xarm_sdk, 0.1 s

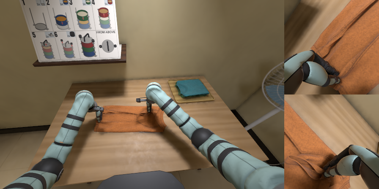R 509 -90 830, -37 4 -93, 92 -10 -37, 0, tips 11 34 106, 19 43 106, 3 43 106. L 476 218 814, -45 5 -89, -89 10 45, 0, tips 12 -32 106, 18 -42 105, 3 -40 105. Base. Head -5 42. Camera 124 -7 1404, 67 -7 -74, -9 -100 1
right.set_servo_cartesian([508.9, -89.6, 829.9, -158.2, 0.1, 83.6])
right.set_gripper_position(0)
right.move_thumb(11.5, 34.5, 105.7)
right.move_index(19.4, 42.5, 105.7)
right.move_middle(2.5, 43.2, 105.6)
left.set_servo_cartesian([475.5, 217.6, 813.9, 153.0, -0.1, -96.3])
left.set_gripper_position(0)
left.move_thumb(12.4, -32.1, 105.5)
left.move_index(17.6, -42.0, 105.4)
left.move_middle(2.7, -40.3, 105.0)
base.move(0.0, 0.0, 0.0)
head.move(-5.1, 42.0)

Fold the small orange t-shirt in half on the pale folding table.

right.set_servo_cartesian([514.9, -90.7, 827.3, -158.3, 0.1, 83.6])
right.move_thumb(14.5, 52.1, 100.3)
right.move_index(17.0, 33.1, 101.8)
right.move_middle(3.3, 38.0, 103.0)
left.set_servo_cartesian([481.5, 216.5, 813.2, 153.1, -0.1, -96.3])
left.move_thumb(13.8, -47.9, 99.9)
left.move_index(16.5, -31.4, 101.2)
left.move_middle(3.3, -37.6, 103.7)
base.move(0.2, 0.0, 0.0)
